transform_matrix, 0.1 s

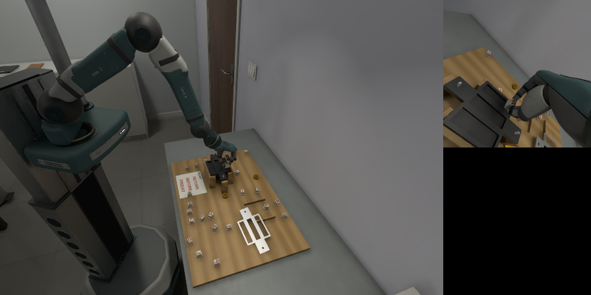R 537 239 127, 3 -5 -100, 86 50 0, 6, tips 15 32 124, 16 60 125, 7 44 72. Base. Camera 667 -475 773, -17 77 -61, 98 22 1
matrix: -0.502 0.864 0.033 0.537 0.862 0.503 -0.054 0.239 -0.064 0.002 -0.998 0.127; gripper: 0.006; thumb: 0.015 0.032 0.124; index: 0.016 0.060 0.125; middle: 0.007 0.044 0.072
base: 0.000 0.000 0.000

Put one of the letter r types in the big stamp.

matrix: -0.472 0.881 0.030 0.541 0.880 0.473 -0.038 0.233 -0.048 0.008 -0.999 0.121; gripper: 0.002; thumb: 0.015 0.034 0.124; index: 0.015 0.058 0.125
